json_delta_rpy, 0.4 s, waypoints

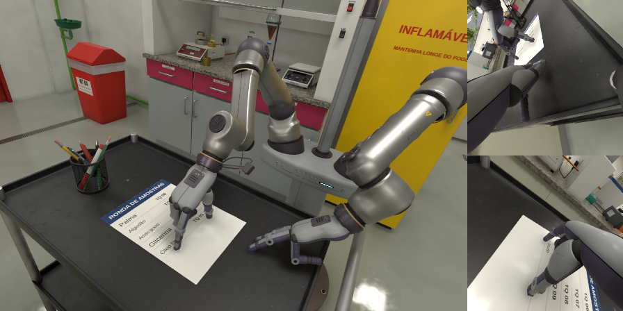R 687 -124 864, 0 1 -100, 100 -7 0, 66, tips 16 -9 137, 28 111 138, 6 36 99, -11 31 88. L 601 130 839, 22 13 -97, -33 94 5, 35, tips 61 -114 82, 34 -161 103, 5 -171 110, -10 -25 88. Camera 1031 157 1340, -75 -42 -51, -54 83 11

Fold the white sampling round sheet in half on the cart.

{"right": {"position": {"x": -0.1, "y": 0.0, "z": -4.0}, "rotation": {"roll": -0.1, "pitch": 0.2, "yaw": 0.1}, "grip": 0.62, "thumb": {"thumb_x": 0.2, "thumb_y": 0.2, "thumb_z": 0.6}, "index": {"index_x": 0.0, "index_y": -0.1, "index_z": 1.0}, "middle": {"middle_x": 0.0, "middle_y": -0.1, "middle_z": -0.3}, "ring": {"ring_x": 0.0, "ring_y": 0.1, "ring_z": 0.2}}, "left": {"position": {"x": -0.3, "y": 0.7, "z": -1.6}, "rotation": {"roll": 0.8, "pitch": 0.3, "yaw": 0.1}, "grip": 0.32, "thumb": {"thumb_x": 1.0, "thumb_y": -0.2, "thumb_z": -0.5}, "index": {"index_x": -0.3, "index_y": 0.4, "index_z": 1.2}, "middle": {"middle_x": 0.0, "middle_y": 0.3, "middle_z": 0.6}, "ring": {"ring_x": 0.1, "ring_y": 0.0, "ring_z": -0.2}}}
